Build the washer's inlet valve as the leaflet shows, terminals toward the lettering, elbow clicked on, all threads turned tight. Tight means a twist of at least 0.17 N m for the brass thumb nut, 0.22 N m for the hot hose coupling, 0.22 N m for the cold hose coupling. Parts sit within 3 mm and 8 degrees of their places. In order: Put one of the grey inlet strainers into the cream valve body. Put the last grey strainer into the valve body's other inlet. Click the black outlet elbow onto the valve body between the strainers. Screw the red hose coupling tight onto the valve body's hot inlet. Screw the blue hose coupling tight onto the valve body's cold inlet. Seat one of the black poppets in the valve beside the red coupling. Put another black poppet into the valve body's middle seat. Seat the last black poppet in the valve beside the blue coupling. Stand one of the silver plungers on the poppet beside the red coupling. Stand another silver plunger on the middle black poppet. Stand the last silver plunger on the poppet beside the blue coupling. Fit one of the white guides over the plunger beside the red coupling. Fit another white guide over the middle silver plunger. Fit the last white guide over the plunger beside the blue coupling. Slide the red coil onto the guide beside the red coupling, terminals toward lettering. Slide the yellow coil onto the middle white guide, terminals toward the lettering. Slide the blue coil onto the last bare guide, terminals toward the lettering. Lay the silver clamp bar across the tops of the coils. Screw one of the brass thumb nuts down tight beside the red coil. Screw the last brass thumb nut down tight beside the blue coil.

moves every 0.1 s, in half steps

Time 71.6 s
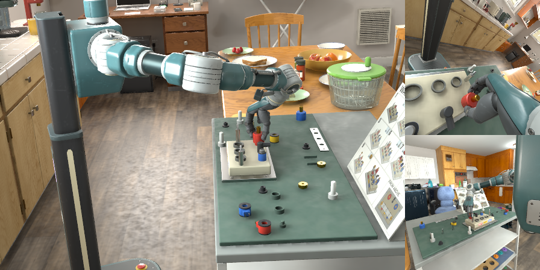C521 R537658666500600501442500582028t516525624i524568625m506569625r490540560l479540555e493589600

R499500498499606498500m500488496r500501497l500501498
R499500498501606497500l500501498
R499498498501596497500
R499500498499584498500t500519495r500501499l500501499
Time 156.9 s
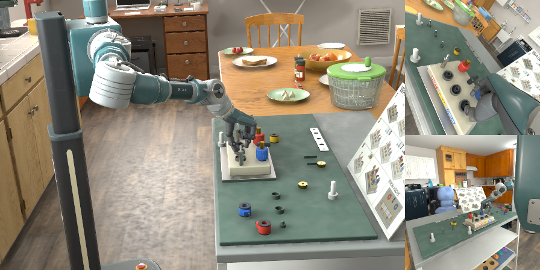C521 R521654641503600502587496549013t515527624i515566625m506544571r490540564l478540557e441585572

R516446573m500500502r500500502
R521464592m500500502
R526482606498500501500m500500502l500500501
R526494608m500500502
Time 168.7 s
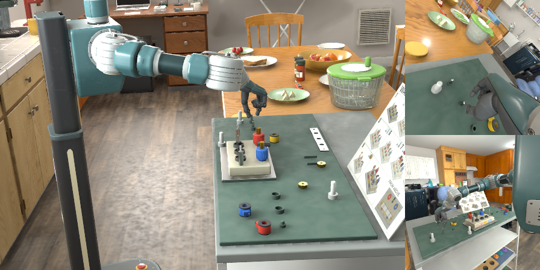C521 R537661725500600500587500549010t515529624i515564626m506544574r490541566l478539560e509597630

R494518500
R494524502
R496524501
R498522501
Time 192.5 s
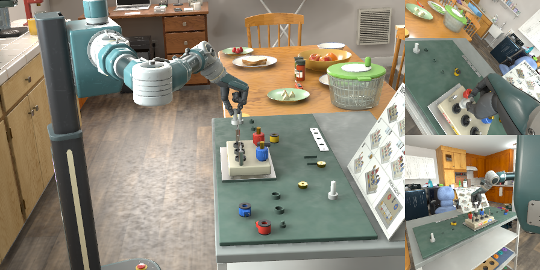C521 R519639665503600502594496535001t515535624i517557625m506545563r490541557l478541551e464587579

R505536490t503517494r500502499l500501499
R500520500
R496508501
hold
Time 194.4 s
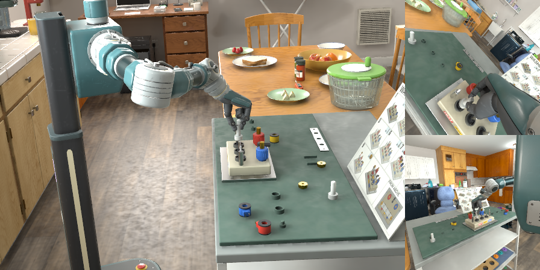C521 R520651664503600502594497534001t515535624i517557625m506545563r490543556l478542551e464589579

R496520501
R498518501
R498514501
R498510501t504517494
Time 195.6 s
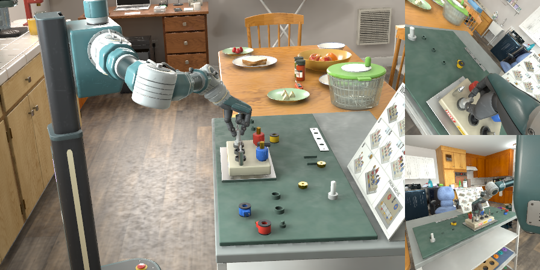C521 R520655664503600502594496534004t516533624i517558626m506545563r490543556l478542551e465589579

Rt500498500
R497498503t501498500i500502500
R497488503t500493500i499508500m500499504r500498504l500499503
R498474505t499495500r500499504
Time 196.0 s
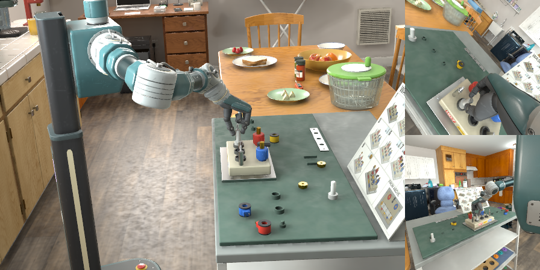C521 R520653664503600502594496534010t517529624i516564626m506544565r490542558l478541552e465589579

R498460513m500499508r500498507l501498506
R501456532i499502500l500499503
R502468563m500501504r500500503l501498503e562496531
R505486590m500500502r500500502l501499503e593498556
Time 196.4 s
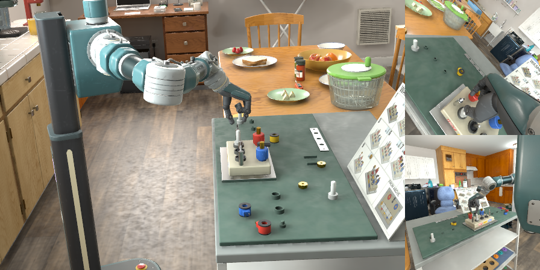C521 R521646673503600503594496534014t516527624i515567626m506544571r490541563l478539557e471588582

R506496604498500501500t499500500m500500502r500500502e606502576
R506500611m500500502e606504587
R505500613m500500502r500500502l500500501
R506498611498500501500
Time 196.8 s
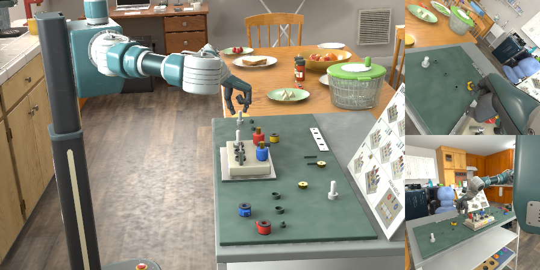C521 R523646696502600501594497534014t515527624i515567626m507543574r490541566l479539559e494589601

R504498611
R504500611
R507498612500500500500e553504611
R506500611e543498612
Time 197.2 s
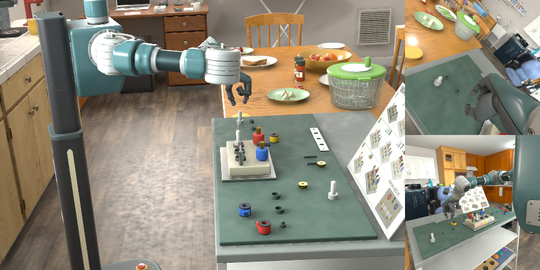C521 R525646719501600501594499534014t515527624i515567626m507543574r490541566l479539559e508590625

R506508611500500500500
R505518607
R504534592500500500500
R503548573
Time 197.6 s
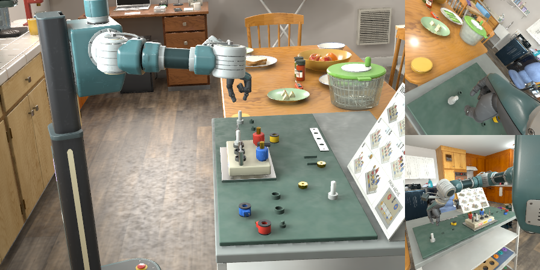C521 R526651740500600500594500534014t515527624i515567626m507543574r490541566l479539559e513593647

R501544544e501524544
R499530522e500510519
R499514504e499506504
R498504501
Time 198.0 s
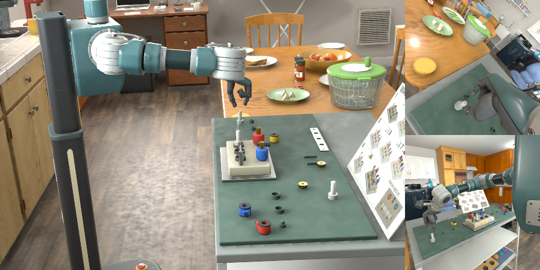C521 R526657744500600500594500534014t515527624i515567626m507543574r490541566l479539559e514596653

hold
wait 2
R496510499
R494520500
R496526499501500502500
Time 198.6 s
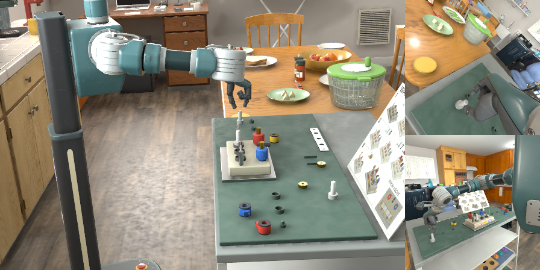C521 R526659744500600500594500534014t515527624i515567626m507543574r490541566l479539559e513598653

R498526501
R498526501
R496522501
R498516501
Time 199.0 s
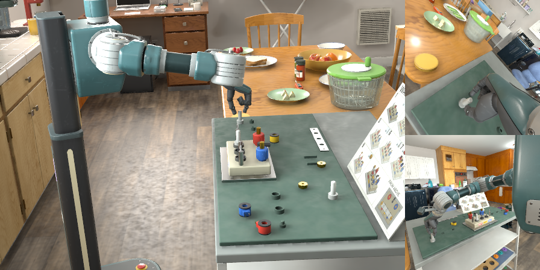C521 R526664744499600501594500534014t515527624i515567626m507543574r490541566l479539559e513601653

R498510501
hold
hold
hold
R498500501t500505500i500493500
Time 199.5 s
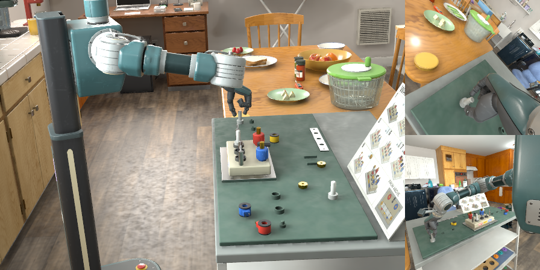C521 R526666744500600501594500534014t515527624i515567626m507543574r490541566l479539559e513602653

hold
Rt500505500i500493500
Rt500505500i501493500
Rt500504500i501493500
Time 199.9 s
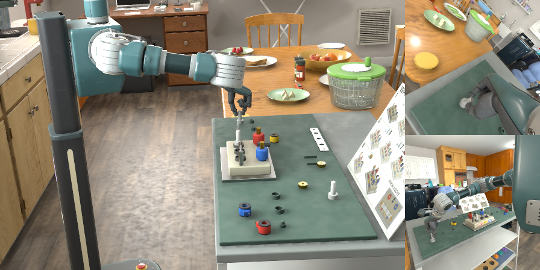C521 R526666744500600501594500534004t515533625i516559626m507543574r490541566l479539559e513602653

Rt500502500i501496500
Rt500506498i501492497r500500499
Rt501513495i502486494m500500497r500500497l500501498
Rt502518493i503482492l501500497
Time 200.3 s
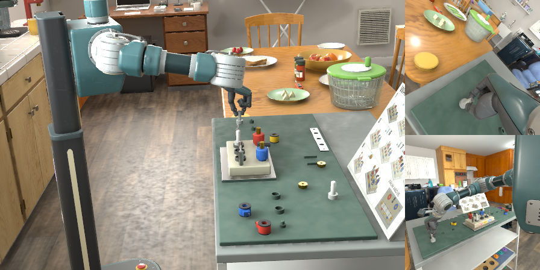C521 R526666744500600501594500534002t515533624i516556626m507543572r490541564l479539558e513602653

Rm500500497r500500497l501501497
R496492501t502518494m500500497r500500497l501501497
R496482501m500500497r500500497
R498460501m500500497r500500497l500500498e504476499
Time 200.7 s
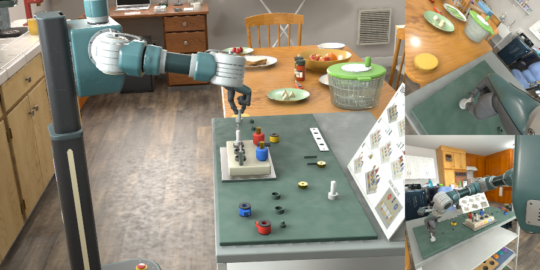C521 R526664744500600501594500534001t515534624i516556625m507544569r490541561l479540555e513601653

R497436499m500500497r500500497l500500498e506458494
R496418484
R495414462m500500497r500501497l500501498
R495420438499500498500
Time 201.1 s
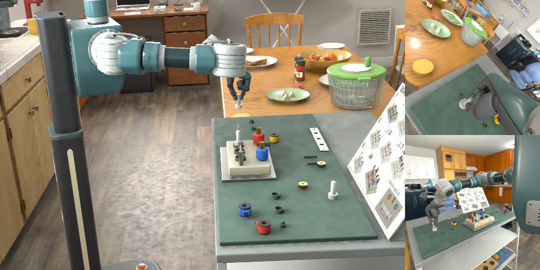C521 R525647738500600501594500534001t515534624i516556625m507544566r490541558l479541552e514593648

R493428422m500500497
R491446410m500501498r499501499l500501499e483468406
R490464402e473478395
R490482395500500500500e460488389
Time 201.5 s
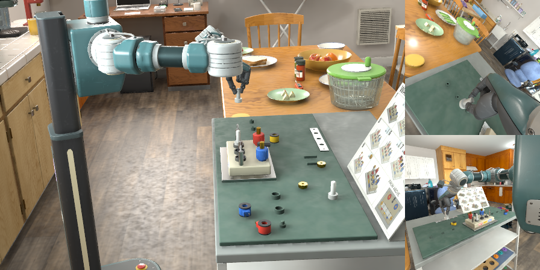C521 R524637719501600501594499534001t515534624i516556625m507545563r490542556l478542551e510586629

R491492393
R491498393
R489498393
R489500393499500498500
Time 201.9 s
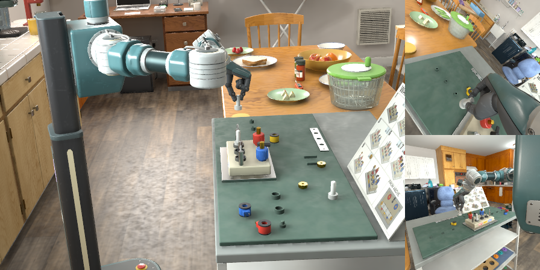C521 R523637696501600501594498534001t515534624i516556625m507545563r490542556l478542551e498586606

R491500393
R491500393
R491500393
R489500393
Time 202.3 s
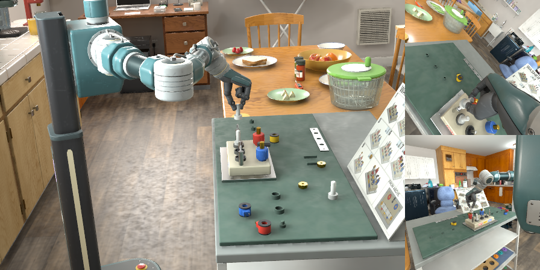C521 R521637673502600501594497534001t515534624i516556625m507545563r490542556l478542551e477587586

R489502393
R491510403
R494526419
R495534444501500497500
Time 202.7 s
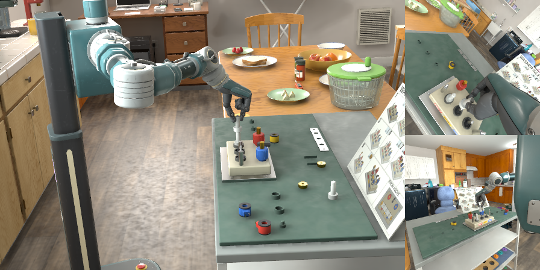C521 R520640654503600502594497534001t515534624i516556625m507545563r490542556l478542551e453587575

R496530472
R497520491
hold
hold
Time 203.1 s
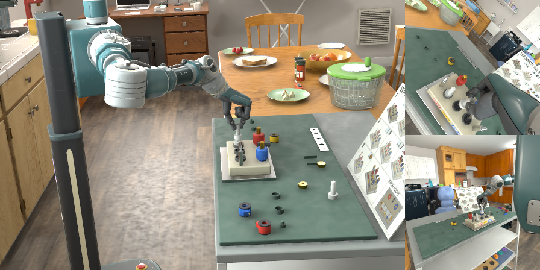C521 R520644651504600502594496534001t515534624i516556625m507545563r490542556l478542551e449586573

hold
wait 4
R501502502501500502500
R503504503503500501500
R503506501503500501500
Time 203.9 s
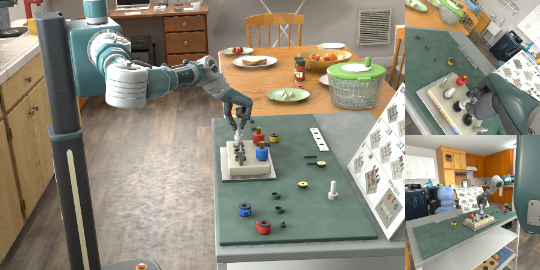C521 R520645651503600503594496534001t515534624i516556625m507545563r490542556l478542551e449586574

R500508500
R498510501
R497512503
R497514503
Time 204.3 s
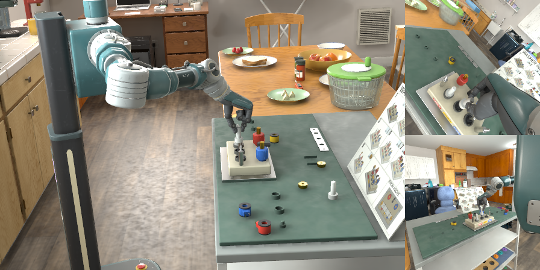C521 R520647651502600503594497534001t515534624i516556625m507545563r490542556l478542551e449586574

R497518503
R498522501
R498522501
R498520501
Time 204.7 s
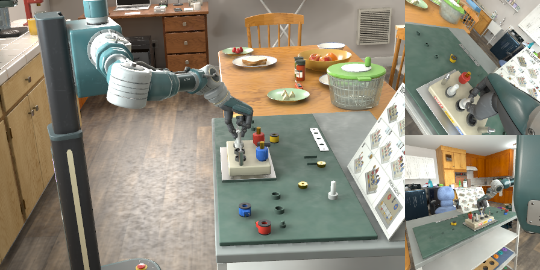C521 R520652651502600504594496534001t515534624i516556625m507545563r490542556l478542551e451586574

R498518501
R498514501
R499510503
hold
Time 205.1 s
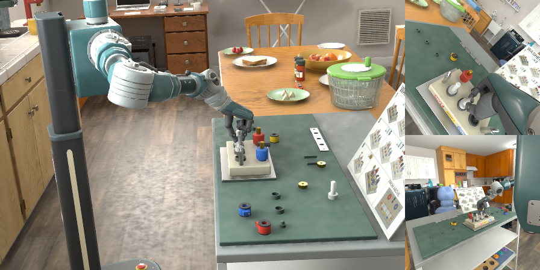C521 R521655651502600504594497534001t515534624i516556625m507545563r490542556l478542551e452586574

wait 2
Rt501509497i501491497
Rt499500500i500499500
Rt500499500i500501500
Rt500498500i500501500
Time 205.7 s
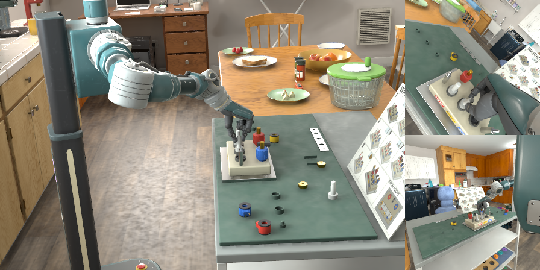C521 R521655651502600503594496534004t515532624i516558626m507545563r490542556l478542551e452586574

Rt500498500i500502500
R496498501t500498500i500502500
R496488501t500493500i499509499m500500502r500500502l501498502
R498476501t500495500m500499507r500498506l501498503
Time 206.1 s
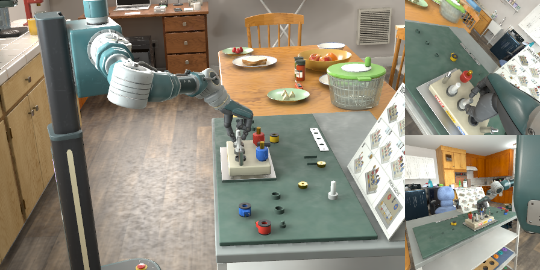C521 R520653651503600503594496534011t515527624i516563625m507545564r490542558l479541552e451586574

R503462497t500497500m500500505l500498506e483504495
R509458490500502500500i500502500m500500503r500499503l500499505
R526470471500506500500m499500502r500500502
R546486451498508501500r500500502
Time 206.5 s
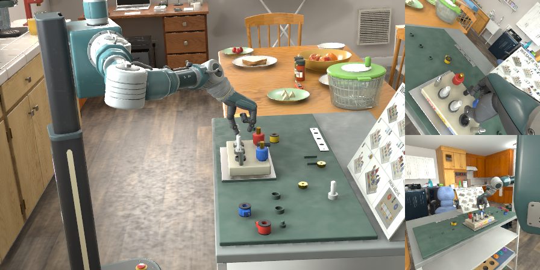C521 R524646647503600503595496531015t515526624i515567625m506544569r490540563l478539558e449587574

R562498435498510501500m500500502l501500502
R570498428498510501500m500500502r500500502
R572498423500510500500m500500502r500500502
R572498423500512500500m500500502
